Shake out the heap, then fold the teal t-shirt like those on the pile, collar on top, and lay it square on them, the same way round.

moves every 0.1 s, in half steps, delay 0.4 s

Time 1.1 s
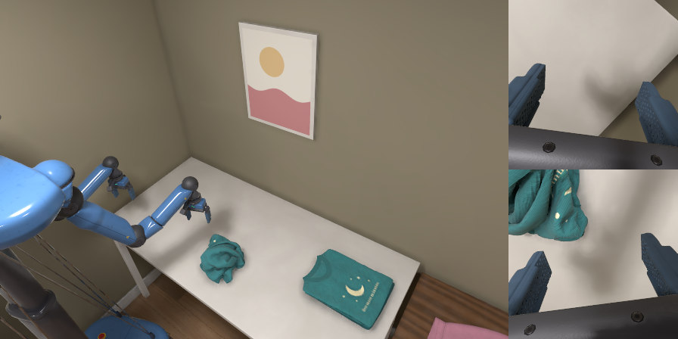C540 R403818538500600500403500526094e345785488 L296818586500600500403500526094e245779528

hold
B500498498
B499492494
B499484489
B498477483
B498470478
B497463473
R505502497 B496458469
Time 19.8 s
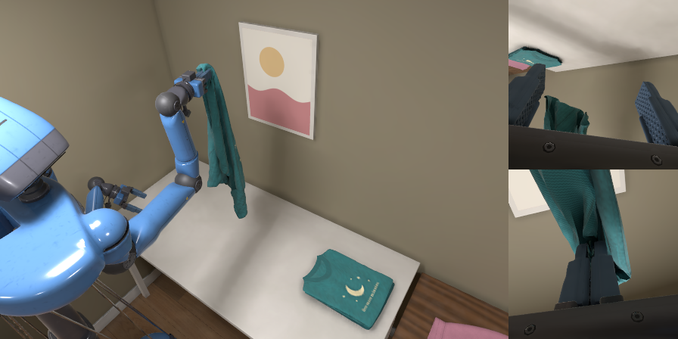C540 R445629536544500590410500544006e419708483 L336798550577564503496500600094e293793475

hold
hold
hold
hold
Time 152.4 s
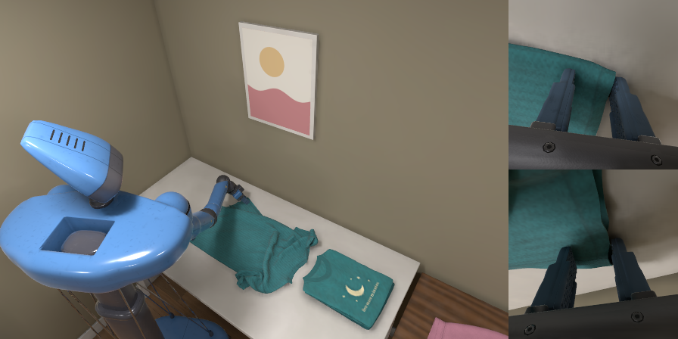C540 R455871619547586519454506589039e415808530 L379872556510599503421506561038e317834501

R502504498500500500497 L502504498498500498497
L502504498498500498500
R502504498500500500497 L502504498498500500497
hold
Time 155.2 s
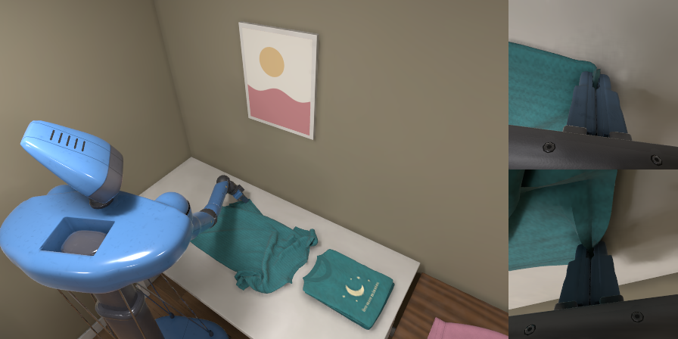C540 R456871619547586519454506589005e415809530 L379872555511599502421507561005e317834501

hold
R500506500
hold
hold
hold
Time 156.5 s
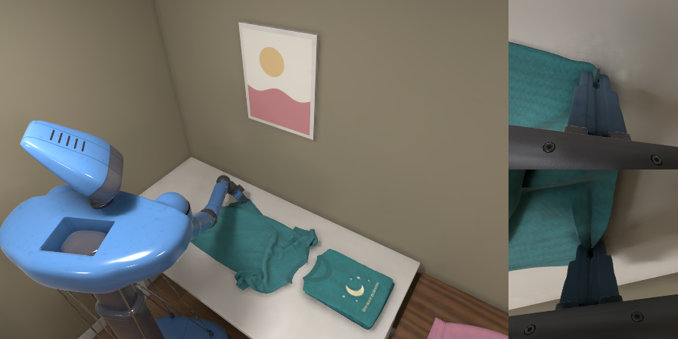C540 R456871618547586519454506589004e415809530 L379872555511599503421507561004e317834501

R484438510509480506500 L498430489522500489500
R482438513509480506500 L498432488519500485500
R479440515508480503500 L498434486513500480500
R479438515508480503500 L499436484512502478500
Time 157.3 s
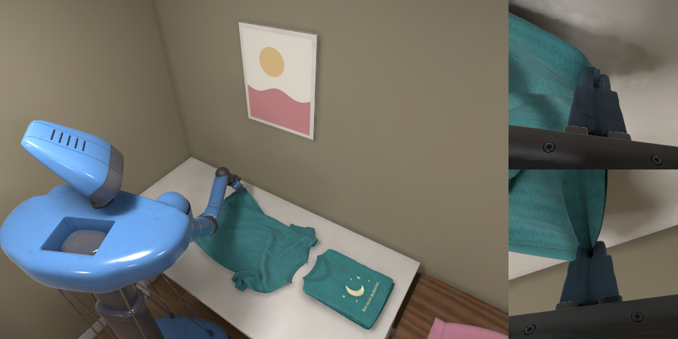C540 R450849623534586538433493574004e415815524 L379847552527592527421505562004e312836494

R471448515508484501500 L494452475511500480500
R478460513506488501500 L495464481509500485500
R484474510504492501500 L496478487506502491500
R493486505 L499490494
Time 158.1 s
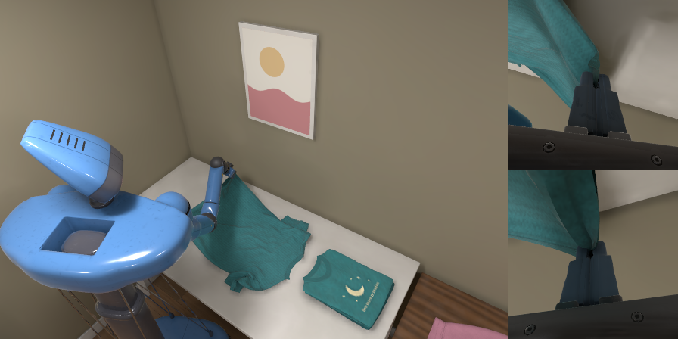C540 R439828629522582552419485557004e414812526 L377827543551577539425516565004e302838486

hold
R500500500
hold
hold
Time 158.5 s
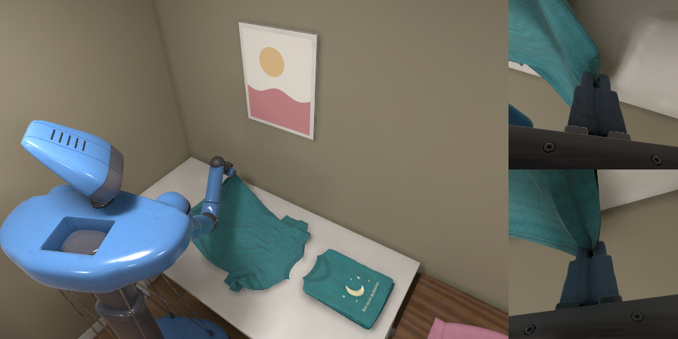C540 R440827629522582552419485557004e414812526 L377827543551577539425516565004e302838486

hold
R500498500500498500500
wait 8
R495508503 L493508503499500504500
R490518509500500502500 L487520508497500506500
R483530515 L478534513494498509500
R476540520500500502500 L471546515493498515500
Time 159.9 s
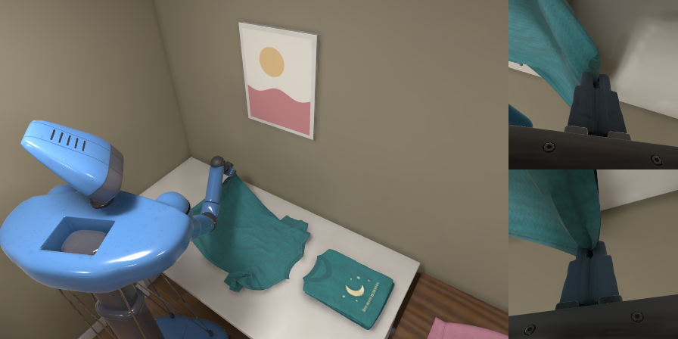C540 R440827629522582552419485556004e414812526 L377827543551577539425516565004e302838486

R474550520497498504500 L467554517493498519500
R474554520 L467558517493498519500
R474556520499498504500 L469560517491498519500
R475556518497498504500 L471560515491498519500
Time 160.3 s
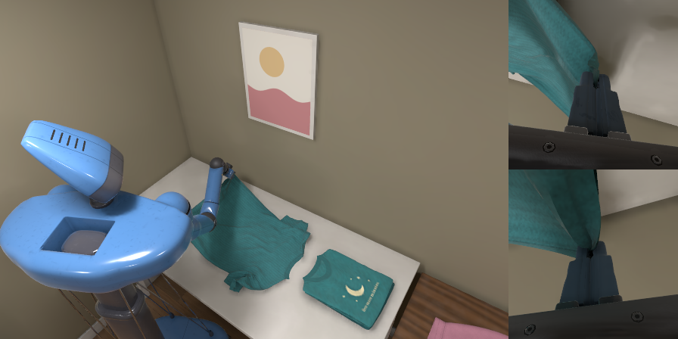C540 R437833631521583552419485557004e414812527 L373832545546581537424514564004e301838485

R477556516 L473560514491498519500
R480558513500500502500 L476560510487498518500
R482558511499500504500 L478560511485498518500
R482558511497500504500 L480558509485500516500
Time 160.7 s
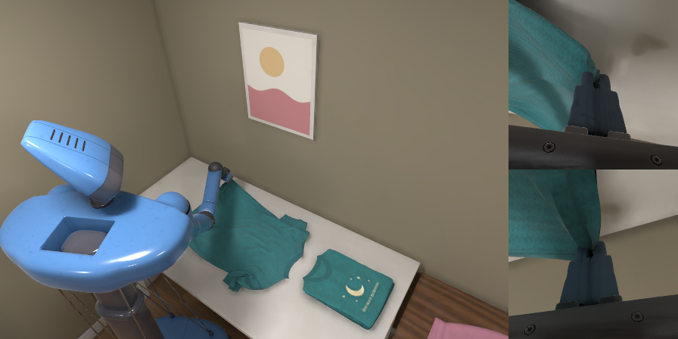C540 R432843635518584551419484556004e412811528 L367844549535588533422508562004e299838484

R482556509498498502500 L483556507485500516500
R485552506498498502500 L485550506486500514500
R489540502 L489538504490500511500
R492526501500500502500 L494524501495500507500
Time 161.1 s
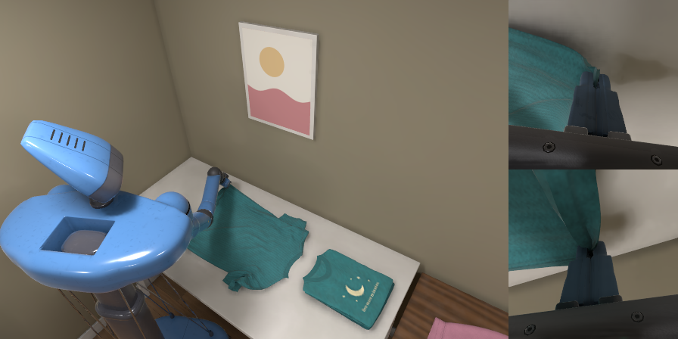C540 R427858639516586549419483557004e410809530 L361859552521595523421502561004e300838485

L498512500497500504500
hold
R500500500
hold
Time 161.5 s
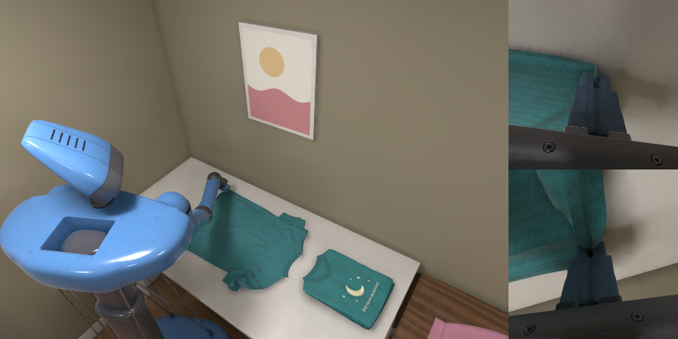C540 R424868640515587548419483556004e409806533 L359869553512598514421501561004e302838488

hold
hold
hold
hold
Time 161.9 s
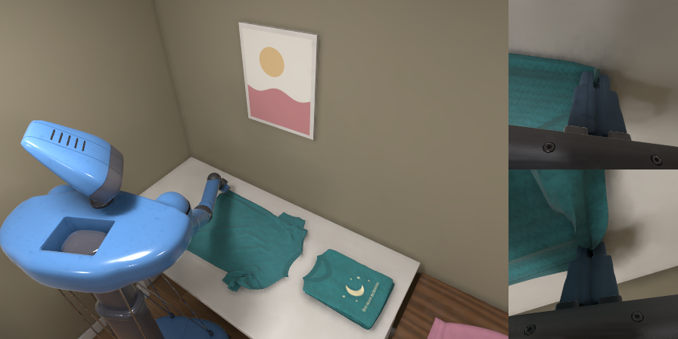C540 R424869640515587548419483556004e409805533 L359870553511598514421500561004e302838488

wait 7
R500498500500500500531
hold
hold
hold
hold
hold
hold
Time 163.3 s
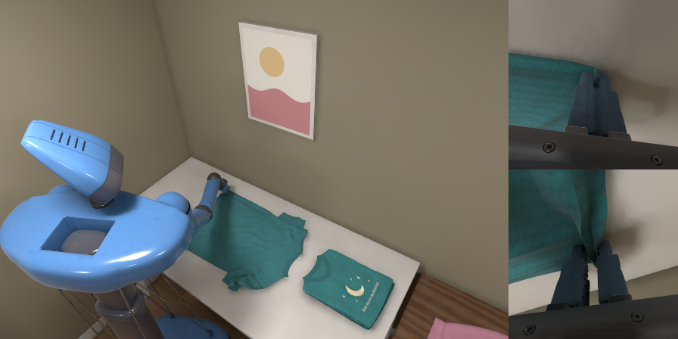C540 R424869640515587548419483557015e409805533 L359870553511598514421500561004e302838488

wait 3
R496486499500500500515
R490468496
R485448491
R484436485500498500500
R486438471499492496500
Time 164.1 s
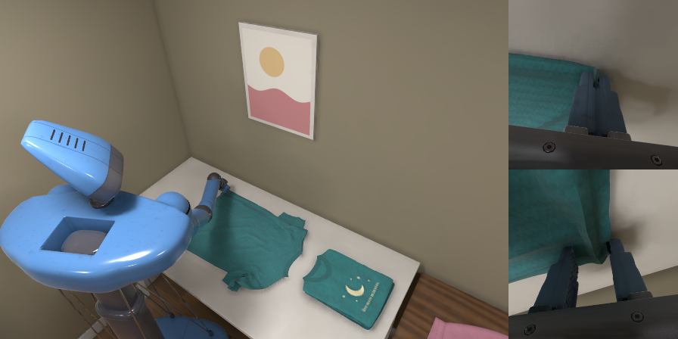C540 R424869640515587548419483557035e409805533 L359870553511598514421500561004e302838488

R492446460497484493500
R505452444495480493500
R518454430495478491500
R526460417495478491500
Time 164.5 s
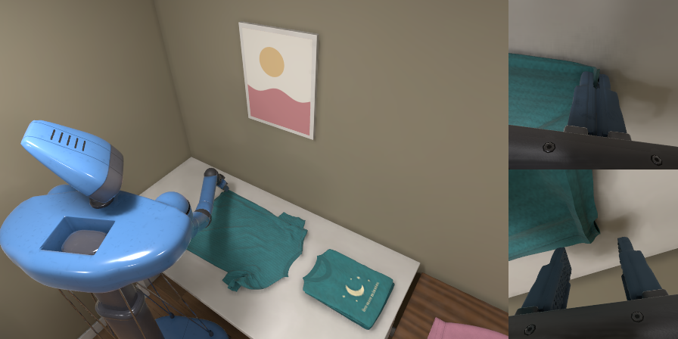C540 R421857638514586548418483555050e408809530 L359870553511598514421500561004e302838488

R531466408495478491500
R536472403495478491500
R536478403493480491500
R532486404493480491500
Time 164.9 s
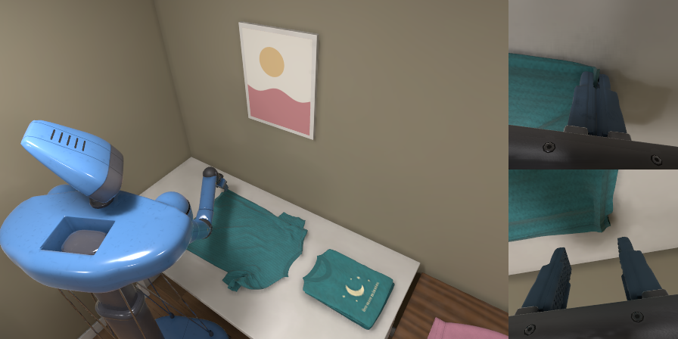C540 R422846624513587548410489543050e408817521 L359870553511598514421501561004e302838488

R526492407493478491500
R521498410493476493500
R519500412493474493500
R517502412493474493500
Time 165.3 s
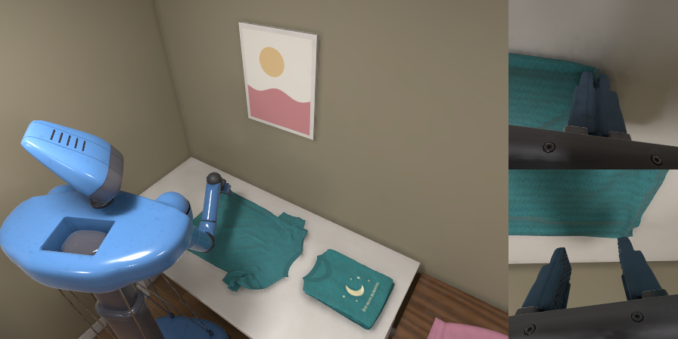C540 R430840603511588547404497528050e411826508 L359870553511598514421500561004e302838488

R513504411493474493500
R513506411493474493500
R511506411493474493500
R509506408493474495500
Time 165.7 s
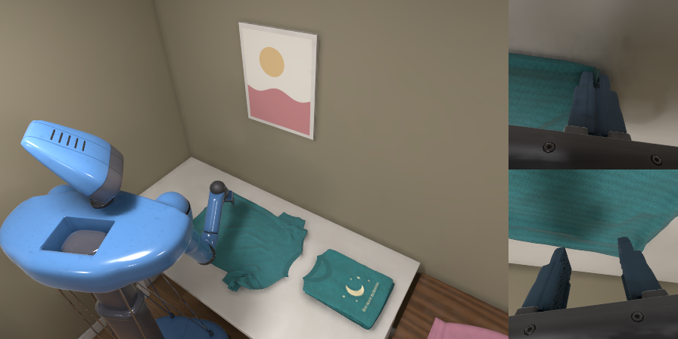C540 R434839583507589545401503510050e412832495 L359870553511598514421500561004e302838488

R509506408493474495500
R508508412493476493500
R507510420495478493500
R504510440497484495500
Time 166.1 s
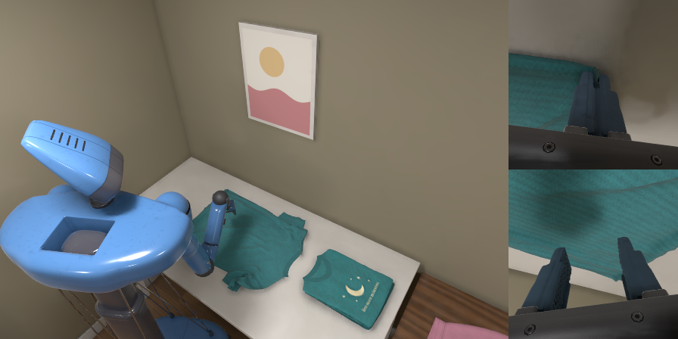C540 R436840563504591542401509490050e411836482 L359870553511598514421500561004e302838488

R502508462496490497500
R501506482
hold
R500500500500500500500
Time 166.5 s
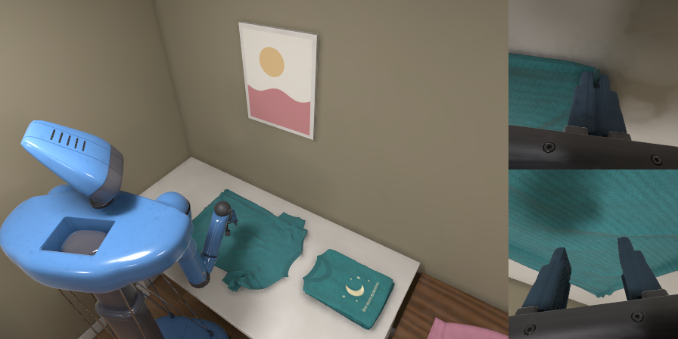C540 R438842545501592539405513472050e407838470 L359870553511598514421500561004e302838488

hold
hold
R500500500 L498500502500498502500
L495500503 B499500498
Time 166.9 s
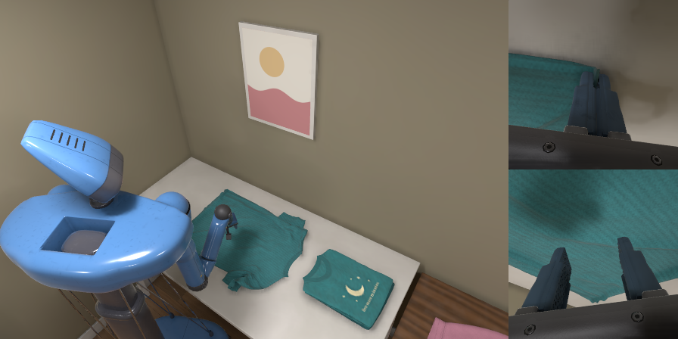C540 R438843542500593538406513469050e405838466 L359870553511598514421500561004e302838488

L495500505500498500500 B498500496
L493498507 B496500493
L490498509502496500500 B495501492
L490498511 B495501490
L486500512500496500500 B495501489
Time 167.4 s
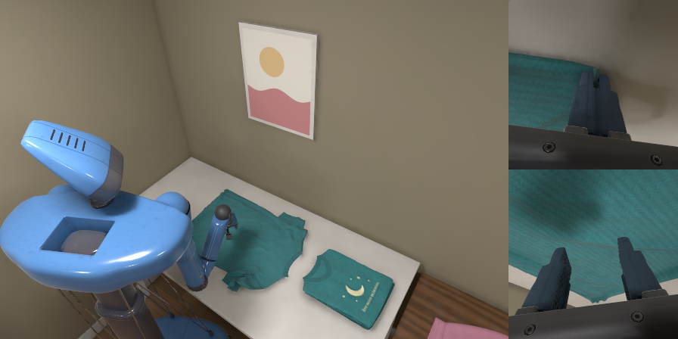C540 R438843541501592538406513470050e405838466 L358870553510599513420500561004e302838488

L485500516500494500500 B494501487
L485500518500492500500 B492501485
L481500517500492500500 B492501483
L479498517500494500500 B491501483
